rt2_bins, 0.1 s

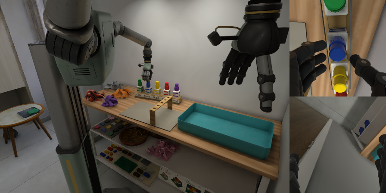R 516 -383 512, 0 0 -100, 0 100 0, 126, tips 0 -75 145, 23 74 147, 0 74 147, -23 74 147. L 299 718 184, 0 -1 -100, 56 83 -1, 39, tips 0 30 146, 23 -27 146, 0 -27 147, -23 -26 147. Base. Camera 289 -753 670, -2 91 -41, 100 0 -5

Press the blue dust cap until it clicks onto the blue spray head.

0 128 128 128 128 128 128 0 128 128 128 128 128 128 128 128 128 128 128 128 128 128 124 128 128 128 178 128 128 128 128 128 128 128 128 128 128 128 128 128 128 128
